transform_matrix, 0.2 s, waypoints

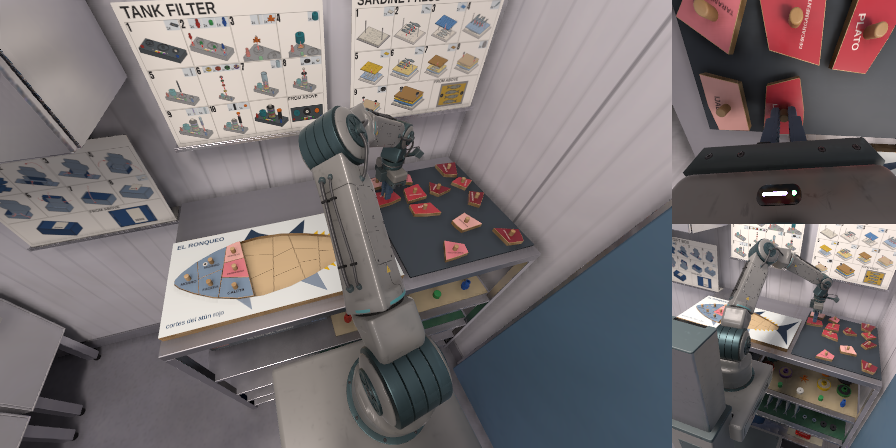R 587 -230 37, 0 0 -100, -99 -13 0, 11. Base. Head -17 49. Camera -1 127 641, 63 -19 -75, -29 -96 0
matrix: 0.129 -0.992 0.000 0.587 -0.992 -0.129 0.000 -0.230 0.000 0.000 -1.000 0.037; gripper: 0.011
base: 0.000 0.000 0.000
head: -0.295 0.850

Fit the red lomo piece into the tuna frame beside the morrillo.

matrix: 0.133 -0.991 0.000 0.587 -0.991 -0.133 0.001 -0.230 -0.001 0.000 -1.000 0.050; gripper: 0.000
